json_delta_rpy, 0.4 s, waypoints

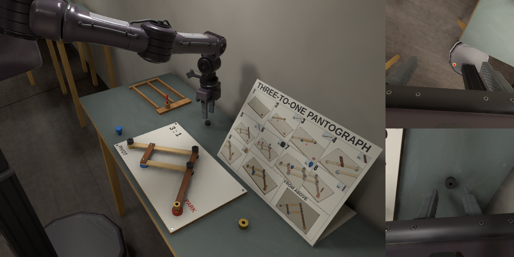R 573 -382 61, 0 0 -100, 100 9 0, 40. L 429 292 355, 0 0 -100, 0 -100 0, 110. Base. Camera -227 -935 704, 63 50 -60, 61 -79 -1

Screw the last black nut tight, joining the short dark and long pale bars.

{"right": {"position": {"x": 1.9, "y": 2.0, "z": -44.8}, "rotation": {"roll": 0.3, "pitch": -0.3, "yaw": -0.1}}, "left": {"position": {"x": 0.0, "y": 0.1, "z": 0.0}}, "base": {"forward": 0.0, "left": -0.1, "turn_left": 0.0}}
